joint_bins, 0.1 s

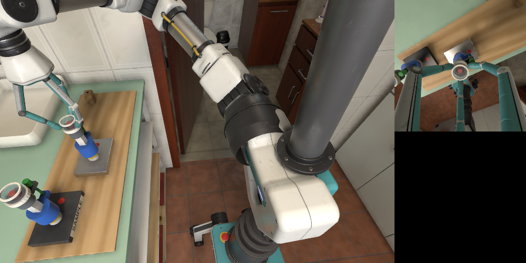R joints -41 127 80 112 120 -102 -151, 531 -245 1061, 0 0 -100, -86 -51 0, 40, tips 0 -25 200, 23 14 199, -23 14 199. Torso joints 222. Base. Camera 236 169 1458, -7 -64 -77, -99 13 -1

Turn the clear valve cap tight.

128 128 128 128 128 128 128 28 128 135 126 120 123 124 136 123 124 128 128 128 128
